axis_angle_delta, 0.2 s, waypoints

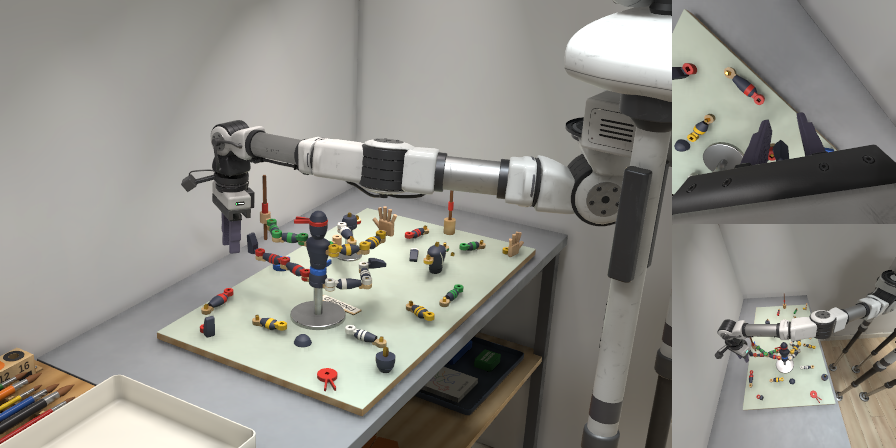R 915 217 122, 1 4 -100, 90 -44 -1, 36. Base. Camera -317 1373 866, 59 -71 -38, -77 -64 1

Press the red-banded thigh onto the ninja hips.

position: -2.8 3.8 -4.7; rotation: -0.07 0.01 1.00 28.0
base: 0.0 0.0 0.0
